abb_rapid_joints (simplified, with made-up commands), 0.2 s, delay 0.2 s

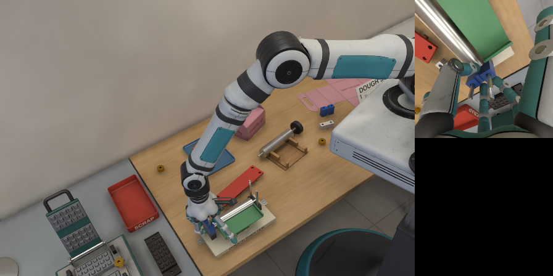R joints -53 69 78 0 34 -23, 417 471 848, -2 -2 -100, 25 97 -2, 34, tips 0 -25 146, 110 -36 131, 15 20 147, -15 20 147, -110 -36 132. Torso joints 866. Base. Camera -137 824 1846, 58 -44 -69, -69 -71 -13
MoveAbsJ [-52.8,69.2,78.2,0.1,33.8,-23.1], v10, fine, tool0;
g_MoveTo 34.1;
Set_thumb [0.0,-25.4,146.5];
Set_index [110.2,-35.8,131.2];
Set_middle [14.8,20.0,146.8];
Set_ring [-14.8,20.0,146.7];
Set_little [-109.7,-35.9,131.7];
Set_torso [865.5];
Set_base [0.0,0.0,0.0];

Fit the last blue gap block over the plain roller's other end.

MoveAbsJ [-52.8,66.4,80.3,0.1,34.5,-23.2], v100, fine, tool0;
g_MoveTo 43.2;
Set_thumb [0.0,-30.3,146.4];
Set_index [112.6,-36.4,129.2];
Set_middle [17.8,24.0,146.8];
Set_ring [-17.7,24.0,146.8];
Set_little [-112.3,-36.6,129.1];
Set_base [-0.1,0.1,0.0];
